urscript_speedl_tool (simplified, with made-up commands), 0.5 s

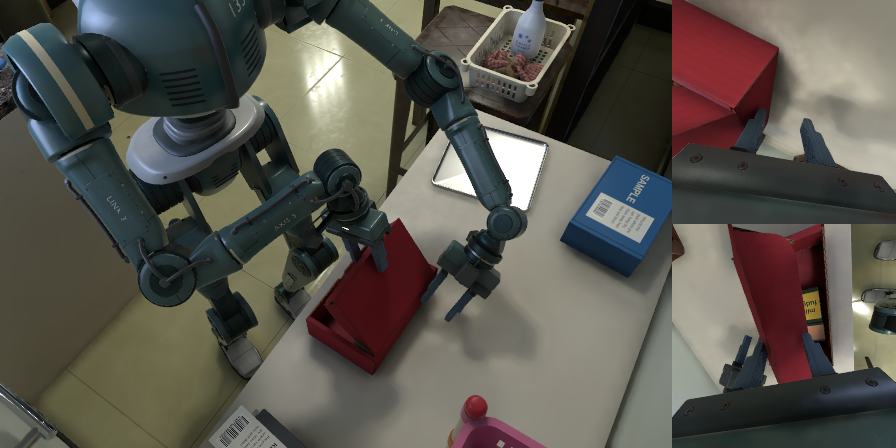R 26 851 528, 24 96 -17, -78 29 55, 47. L 160 968 492, -56 71 -42, 78 29 -55, 46. Base. Camera 1734, -3 81 58, 100 4 0

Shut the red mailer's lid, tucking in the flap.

right: speedl(in_tool([0.000, 0.075, 0.078, 0.68, 0.01, 0.00]), a=5)
right: rq_move(148)
left: speedl(in_tool([0.001, -0.005, 0.003, 0.00, 0.00, 0.00]), a=5)
left: rq_move(148)
set_base([0.000, 0.000, 0.000])
